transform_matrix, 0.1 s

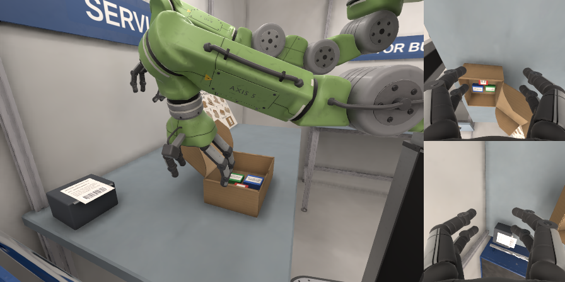R 769 -59 1162, 37 -7 -93, -91 16 -37, 63, tips 18 -39 147, 18 39 147, -18 39 147, -18 -40 146. L 529 188 1012, -6 -34 -94, 98 -17 0, 100, tips 19 58 146, 18 -58 146, -18 -58 147, -18 58 147. Base. Camera 429 565 1207, 19 -93 -31, -98 -19 -2
right matrix: -0.169 -0.914 0.369 0.769 -0.986 0.156 -0.066 -0.059 0.002 -0.374 -0.927 1.162; gripper: 0.063; thumb: 0.018 -0.039 0.147; index: 0.018 0.039 0.147; middle: -0.018 0.039 0.147; ring: -0.018 -0.040 0.146
left matrix: 0.166 0.985 -0.056 0.529 0.924 -0.175 -0.339 0.188 -0.344 0.005 -0.939 1.012; gripper: 0.100; thumb: 0.019 0.058 0.146; index: 0.018 -0.058 0.146; middle: -0.018 -0.058 0.147; ring: -0.018 0.058 0.147
base: 0.000 0.000 0.000

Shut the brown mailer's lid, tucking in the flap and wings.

right matrix: -0.170 -0.915 0.367 0.771 -0.985 0.157 -0.066 -0.059 0.003 -0.372 -0.928 1.160; index: 0.018 0.040 0.147; middle: -0.018 0.040 0.147; ring: -0.018 -0.039 0.147
left matrix: 0.166 0.985 -0.057 0.532 0.925 -0.175 -0.338 0.187 -0.342 0.003 -0.940 1.010; thumb: 0.019 0.059 0.146; index: 0.018 -0.057 0.146; middle: -0.018 -0.057 0.147
base: -0.028 0.042 -0.042
